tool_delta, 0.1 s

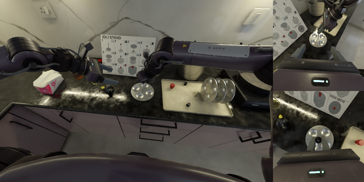R 43 436 426, -19 88 43, 92 0 40, 21. L -118 334 357, 70 64 31, 40 0 -92, 90. Base. Head 6 52. Camera 1448, 0 79 62, 100 0 0

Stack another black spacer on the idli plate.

R490500517500500500479 L500500500 B500500500
